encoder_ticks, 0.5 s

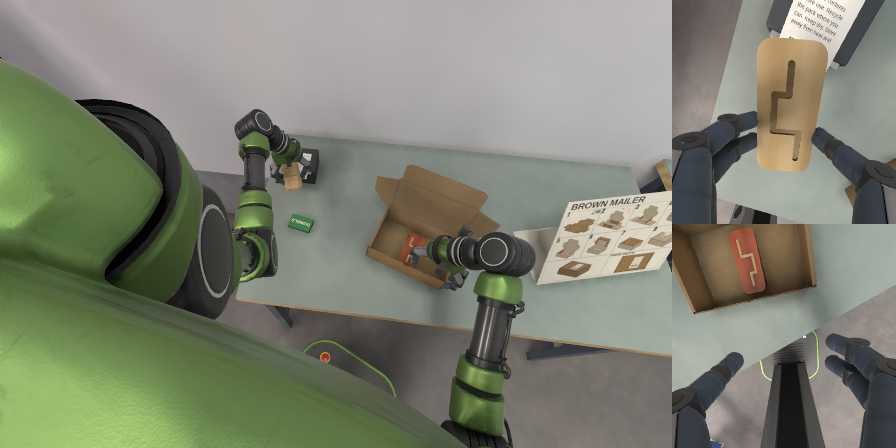R joints -18 -1 117 38 -96 120, 427 -33 239, 3 2 -100, -3 -100 -2, 80, tips 0 -49 146, 12 48 146, -12 48 146. L joints 38 17 81 39 -92 99, 514 475 160, -1 1 -100, 69 -72 -1, 47, tips 0 34 144, 12 -31 146, -12 -30 146. Torso joints 783. Base. Camera 88 37 969, 39 25 -89, 53 -85 0
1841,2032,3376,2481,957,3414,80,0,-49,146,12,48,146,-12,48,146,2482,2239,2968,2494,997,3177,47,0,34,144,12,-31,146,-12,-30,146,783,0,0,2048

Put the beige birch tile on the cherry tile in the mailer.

1842,2030,3380,2481,954,3415,80,0,-49,146,12,48,146,-12,48,146,2323,2132,3099,2501,991,3199,32,0,2,134,12,-5,138,-12,-3,137,783,0,0,2048
